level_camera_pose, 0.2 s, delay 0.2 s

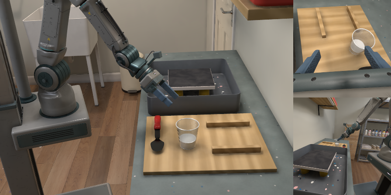R 56 585 1115, 68 64 -35, -26 -23 -94, 98. Base. Camera 734, -3 46 89, 100 6 0
R514646529568564465474477406098 B500500500

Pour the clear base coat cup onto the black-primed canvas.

R513651512567564463455497411094
